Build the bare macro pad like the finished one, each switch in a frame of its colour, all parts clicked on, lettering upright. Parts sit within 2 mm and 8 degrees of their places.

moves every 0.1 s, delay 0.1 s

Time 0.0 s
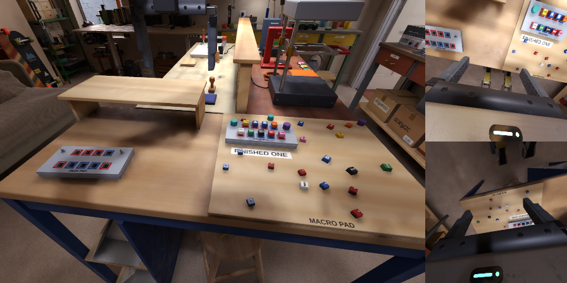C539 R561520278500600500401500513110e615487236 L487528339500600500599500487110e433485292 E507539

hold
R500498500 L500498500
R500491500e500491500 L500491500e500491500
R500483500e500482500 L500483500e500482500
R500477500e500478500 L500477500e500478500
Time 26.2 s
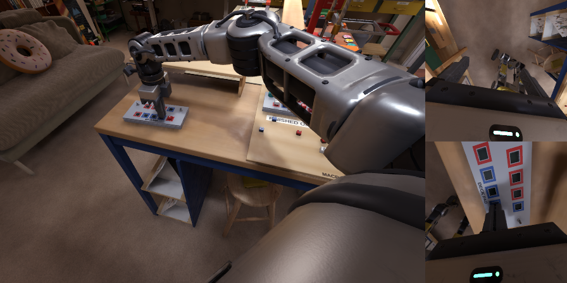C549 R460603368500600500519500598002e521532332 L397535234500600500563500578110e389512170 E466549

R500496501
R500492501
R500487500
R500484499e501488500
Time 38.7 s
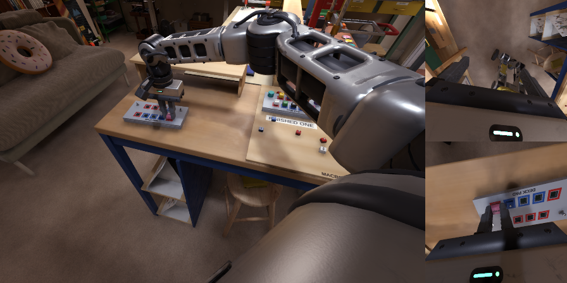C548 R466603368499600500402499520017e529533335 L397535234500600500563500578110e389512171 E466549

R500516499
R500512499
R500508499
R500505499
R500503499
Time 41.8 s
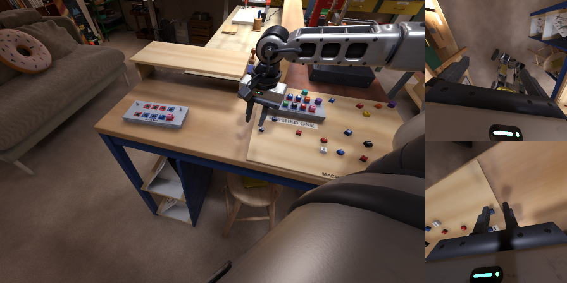C549 R538594349499600500413499549029e598529317 L397535234500600500563500578110e389512170 E466549

R563500482499508500500
R563500482499508500500e532515442
R563501481500508499500
R562502480500508499500
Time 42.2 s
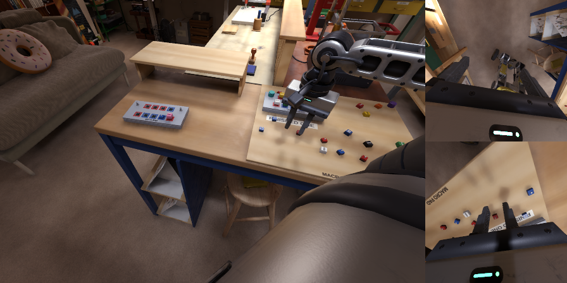C549 R565594341499600500419499559029e615534293 L397535234500600500563500578110e389512170 E466549

R562502479500508499500
R562504480500508500500e507507448
R561506480499508500500e503508453
R556509481499508499500e500505463
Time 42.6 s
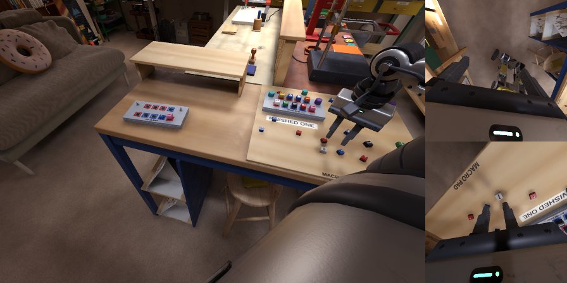C549 R592596332499600500427499568029e621538268 L397535234500600500563500578110e389512170 E466549

R549512484500507499500
R535514489500505499500
R521514493500503500500
R510508497
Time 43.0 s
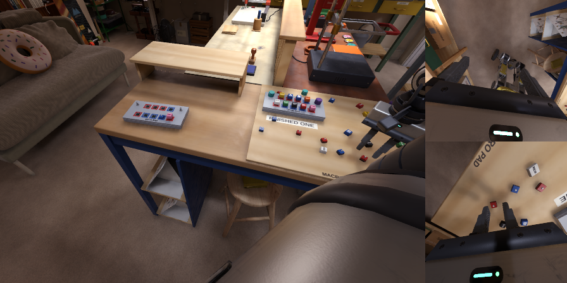C549 R610601325500600500433500574029e620539255 L397535234500600500563500578110e389512170 E466549

R503503499
hold
hold
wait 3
R499500500
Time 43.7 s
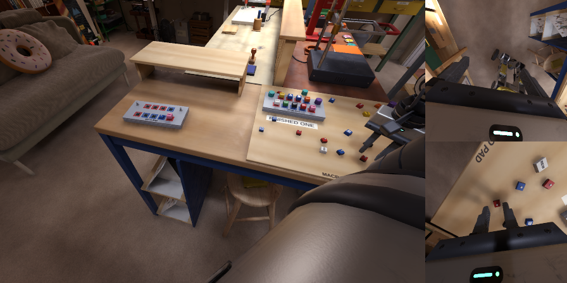C549 R612602325499600500434500575029e620539254 L397535234500600500563500578110e389512170 E466549

hold
hold
hold
R500503502500500499482
R500506503
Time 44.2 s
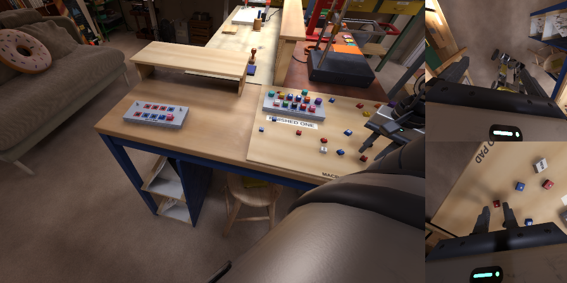C549 R611602325500600500434500575029e620539254 L397535234500600500563500578110e389512170 E466549

R500507502
R500507500
Re499505500
R500501500500500500489
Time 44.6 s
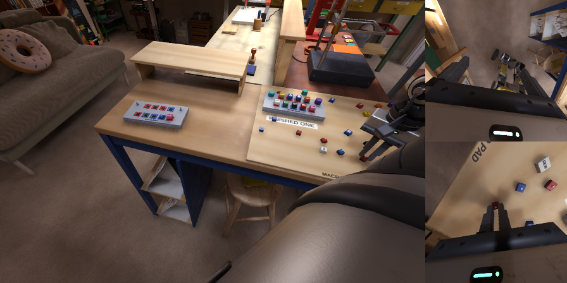C549 R611605325500600500434500575011e620539255 L397535234500600500563500578110e389512170 E466549

hold
R500499500
R500491500
R499482500
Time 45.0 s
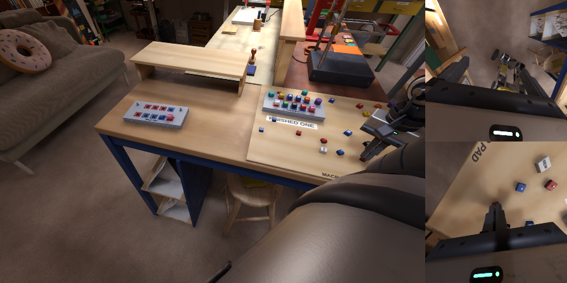C549 R611605325500600500434500575002e620541255 L397535234500600500563500578110e389512170 E466549

R493474500
R484470500e501496500
R467473499e501498506
R452479499e501499514
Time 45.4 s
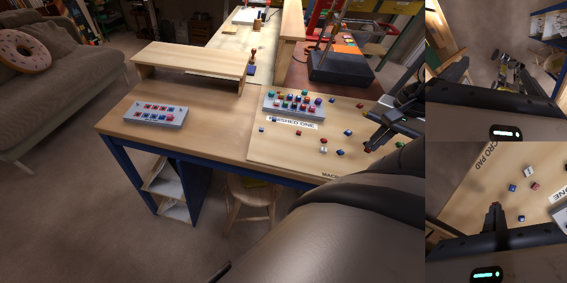C549 R606593326501600500434500575002e621538254 L397535234500600500563500578110e389512170 E466549

R447488498e501498519
R450497498e500499523
R461501498e500501519
R474501499
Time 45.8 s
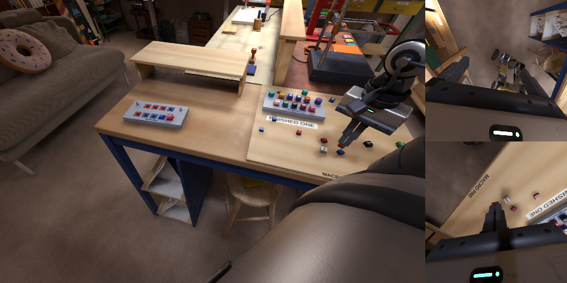C549 R585589325501600500434501575002e621537262 L397535234500600500563500578110e389512170 E466549

R487500500
hold
hold
R500500500
hold
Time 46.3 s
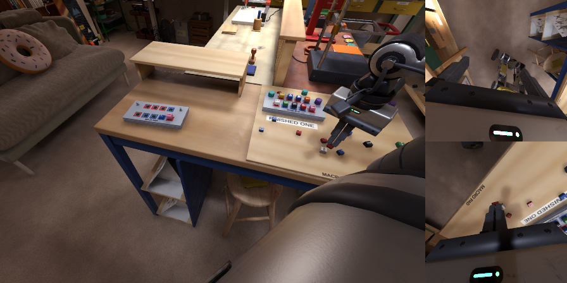C549 R580589325500600500434500575002e621538266 L397535234500600500563500578110e389512170 E466549

B508500498
B522500495
B538500493
B549500491
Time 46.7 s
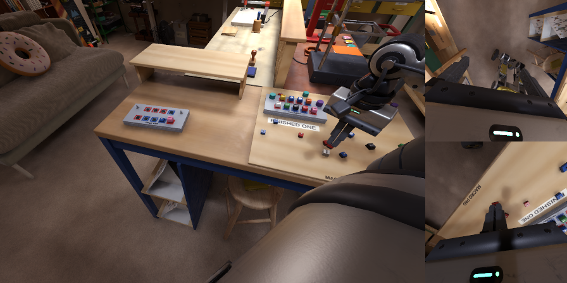C548 R580589325500600500434500575002e622538265 L397535234500600500563500578110e390513168 E466549

B556499489
B557499488
B553499489
B544500491
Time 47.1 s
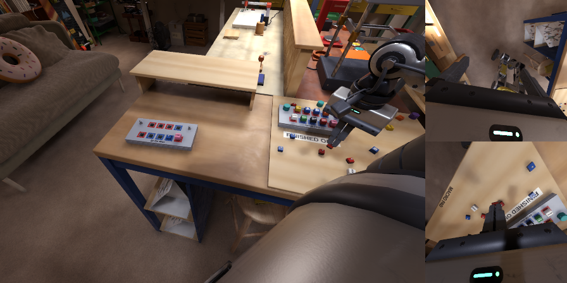C549 R580589325500600500434500575002e623538263 L397535234500600500563500578110e391512167 E466549

B531500494
B516500497
B504500493
B498500479
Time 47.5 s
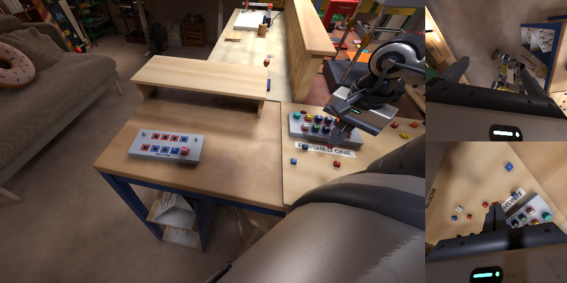C549 R580589324501600500434501575002e621537265 L397535234500600500563500578110e389512169 E466549

R501500499 B498500462
L500500502 B500500450
R501500500 L500500502 B501500448
B500500457
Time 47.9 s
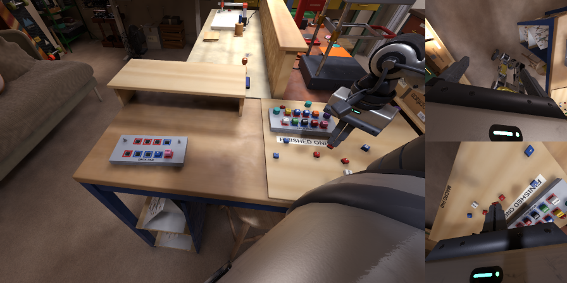C549 R580589325500600500434500575002e620538268 L397535234500600500563500578110e390512167 E466549

R500500500 B500500475
L500500499
R498500501 L499501499
hold
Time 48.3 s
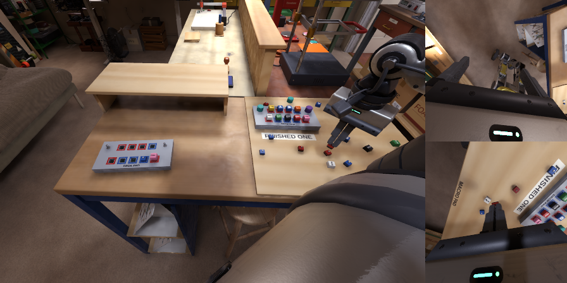C549 R580589325500600500434500575002e621538265 L397535234500600500563500578110e389512170 E466549

hold
hold
hold
R490500503500502500500
R478500506500503500500
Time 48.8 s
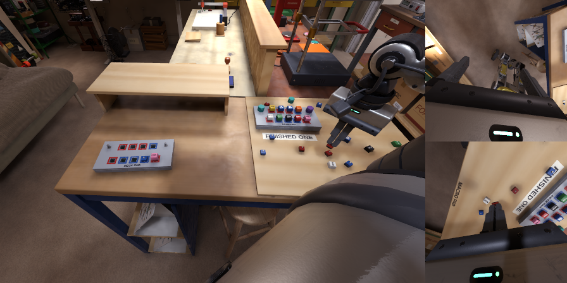C549 R580589325500600500434500575002e621537266 L397535234500600500563500578110e389512170 E466549

R465500509500505500500
R455500512500507501500
R446500514500508501500
R440500515500509500500
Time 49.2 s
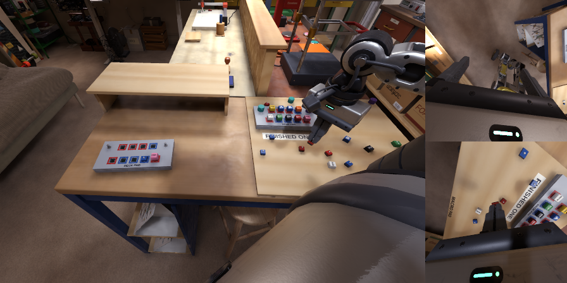C549 R566589329500600500439500580002e619535280 L397535234500600500563500578110e389512170 E466549

R437500514500510500500
R436500513500510501500
R436500511501510501500
R436499510501510501500e449487550 Le500500500
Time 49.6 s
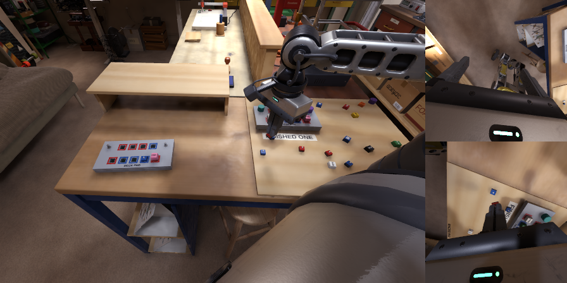C549 R539589335501600499451501587002e606530308 L397535234500600500563500578110e389512170 E466549

R436499508500510501500
R435499507500510501500
R435500503500510500500
R435500502501510500500
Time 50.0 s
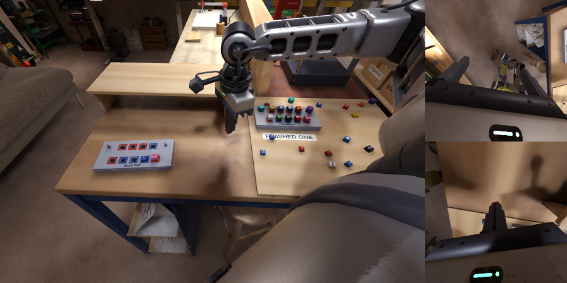C549 R511589339500600499465501594002e582525328 L397535234500600500563500578110e389512170 E466549

R435500500501509501500
R436501498500509501500e436498511
R436503497500510501500e437498505
R436505496500510501500
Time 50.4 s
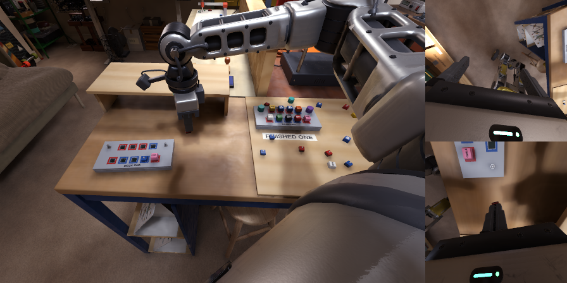C549 R483590339501600500479501598002e554524336 L397535234500600500563500578110e389512170 E466549

R441508496500509501500
R449510496501507500500
R464512497501506500500
R477512498500504501500
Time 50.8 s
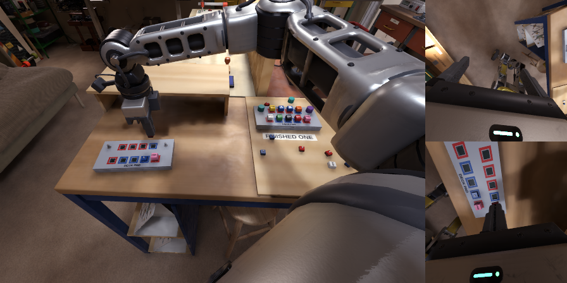C549 R458593337501600500492501600002e529526335 L397535234500600500563500578110e389512170 E466549

R490508500500502501500
hold
hold
hold
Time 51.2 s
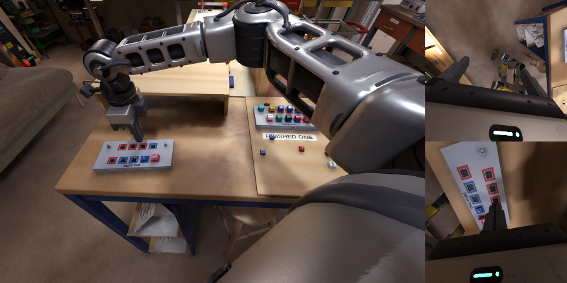C549 R452596336500600500496500600002e523529333 L397535234500600500563500578110e389512170 E466549

hold
hold
R500507500
R501513500500499500500
R501514499
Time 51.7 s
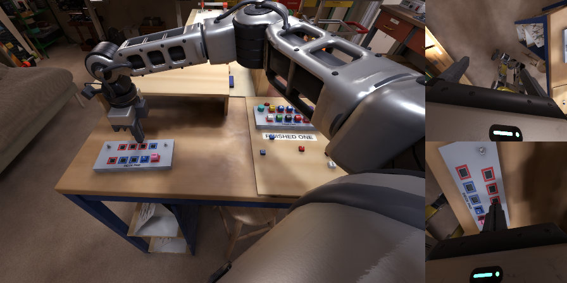C549 R452598336500600500496500600002e523529333 L397535234500600500563500578110e389512170 E466549

R500509499
R500507500
R500507500
R500510500
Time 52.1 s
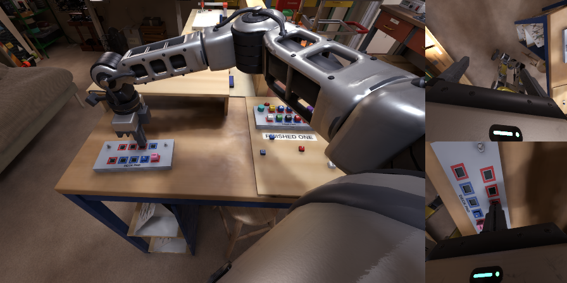C549 R452602336500600500495500600002e522532333 L397535234500600500563500578110e389512170 E466549

R500512500
R500514500
R501517500
hold
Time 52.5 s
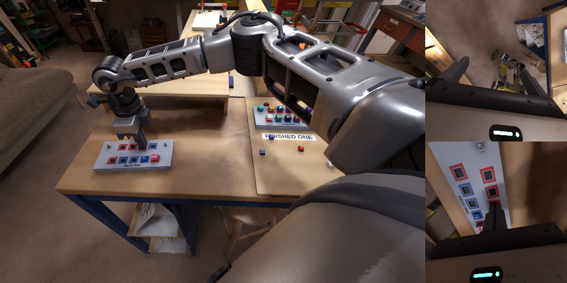C548 R451603337499600500495500600002e522533333 L397535234500600500563500578110e388513170 E466549

hold
R501510501
R500504501
R500501500
R500499500
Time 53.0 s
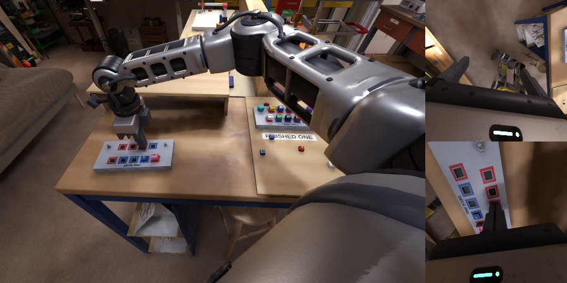C549 R452603336500600500495500600002e522533333 L397535234500600500563500578110e389513170 E466549

hold
R500499501
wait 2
R500499501501500500511
hold
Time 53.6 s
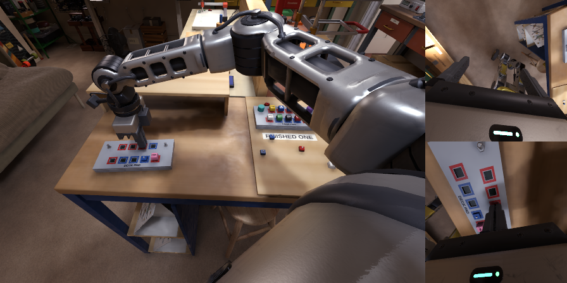C549 R452603336500600499495501600002e522532333 L397535234500600500563500578110e389512170 E466549

R500499500500500500500
hold
R500494500
R500484500
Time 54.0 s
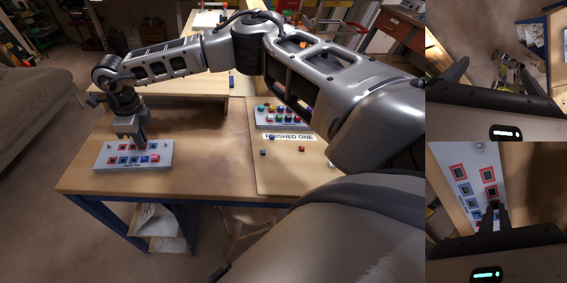C549 R452603336500600500495500600013e522532333 L397535234500600500563500578110e389512170 E466549

R508480502500500500516
R522485506500499500500
R537491511500498500500
R549494515500498500500
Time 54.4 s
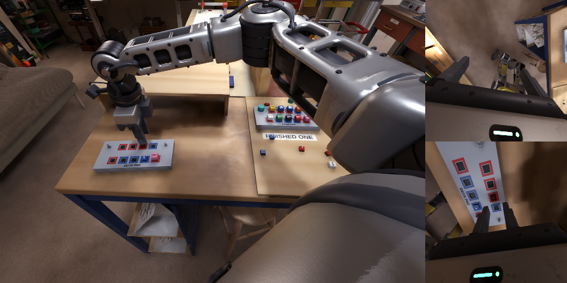C549 R456596338500600500495500600029e527529334 L397535234500600500563500578110e389512170 E466549

R557496516500498500500e556492506
R559498515500497500500
R559499513499497499500
R560499512499497499500
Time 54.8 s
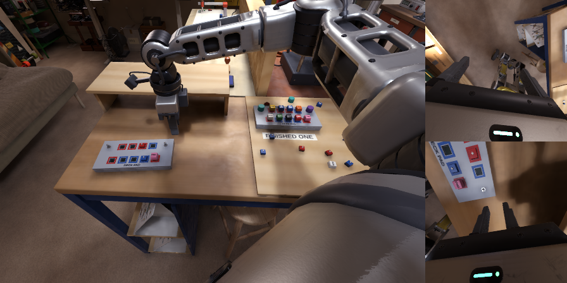C549 R479594344499600501491499600029e550525337 L397535234500600500563500578110e389512170 E466549

R561500510500497499500
R561500507500497500500
R560500505500497500500
R560500502500497499500
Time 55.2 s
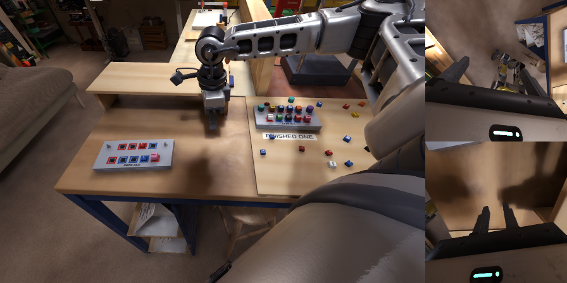C549 R506594348499600500486500599029e575526331 L397534234500600500563500578110e389512170 E466549

R561500498500497499500
R561500495
R560500492500498500500
R560501490500497499500
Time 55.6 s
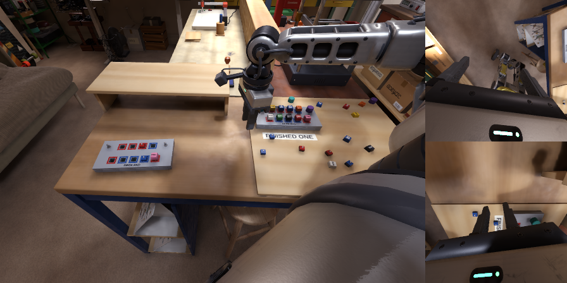C549 R532593347499600500482499598029e597529317 L397534234500600500563500578110e389512170 E466549

R560501487499497499500
R559502485499497500500
R558503483500497500500e527510444
R558505481500497499500e521509445
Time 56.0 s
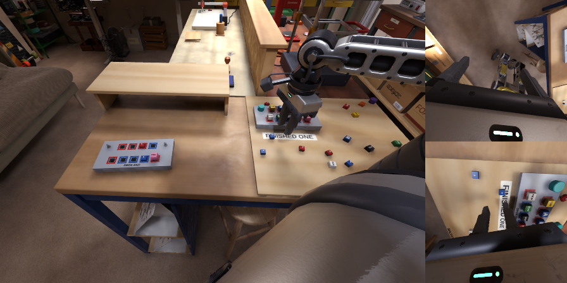C549 R558594342499600500478500598029e614532296 L397534234500600500563500578110e389512170 E466549

R554508481500497499500e515508448
R549511482
R538513485500498500500
R526513490
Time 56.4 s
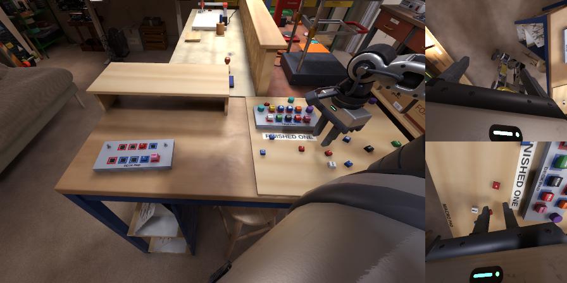C549 R581598333500600500474500597029e620536273 L397535234500600500563500578110e389512170 E466549

R515511495
hold
hold
hold
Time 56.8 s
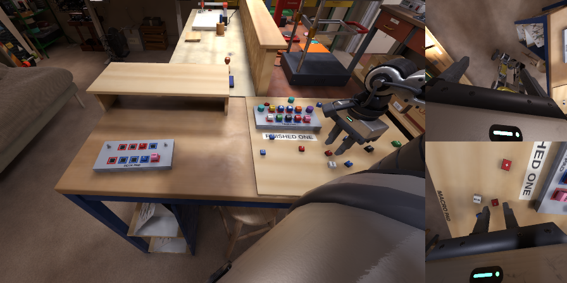C549 R589602330500600500473499596029e621535267 L397535234500600500563500578110e389512170 E466549

R499504499499499499481
R499508498
R499508499
R500506500e499504502
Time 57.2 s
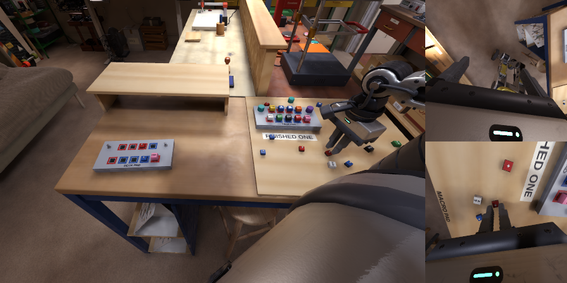C549 R588603330500600499472501596010e621535267 L397535234500600500563500578110e389512170 E466549

R500504500
R500501500500500500490
hold
R500499500
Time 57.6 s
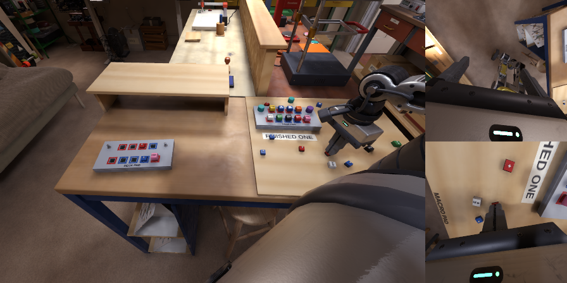C549 R588605330501600499472501596002e621536268 L397535234500600500563500578110e389512170 E466549

R500491500
R498482501
R488478505500501500500
R476478509500502500500
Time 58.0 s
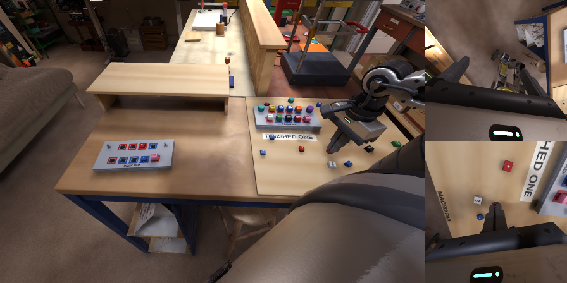C549 R588601330501600499472501596002e621535267 L397535234500600500563500578110e389512170 E466549

R461481516500502500500e495499535
R449485520500502500500e489499550
R443490521500503500500
R441493520500503500500
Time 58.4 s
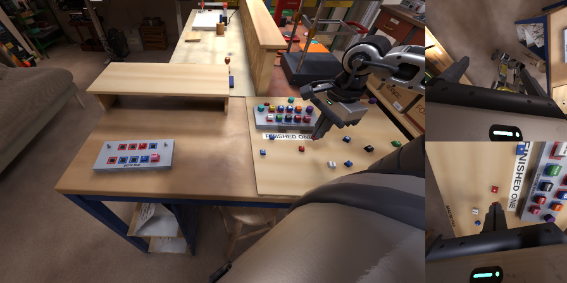C549 R572593337501600499475501597002e619534282 L397535234500600500563500578110e389512170 E466549

R440496519500503501500
R440499518500503501500
R440500516
R439500513501502500500e457490545
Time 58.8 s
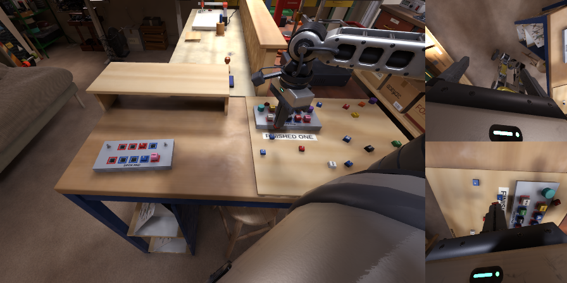C549 R547591345501600499479501598002e607531307 L397535234500600500563500578110e389512170 E466549

R438500510501503500500e452489542
R438500508501503501500
R438500505500503501500
R437500501
